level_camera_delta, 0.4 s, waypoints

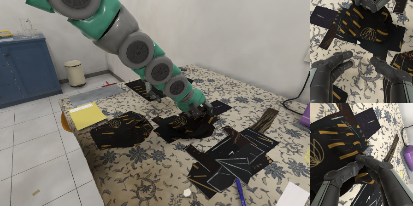R 178 366 525, 58 73 35, 79 -61 -3, 0, tips 0 -3 143, 12 -3 144, -12 5 148. L 26 341 622, 47 86 -20, -58 14 -80, 35, tips 0 27 146, 12 -25 146, -12 -25 146. Camera 1180, -1 52 86, 100 1 0

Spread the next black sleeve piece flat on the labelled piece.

R494512500499500482500t500519488i500488493m500478488 L500500500500500500501t500500500i500499501m500499501
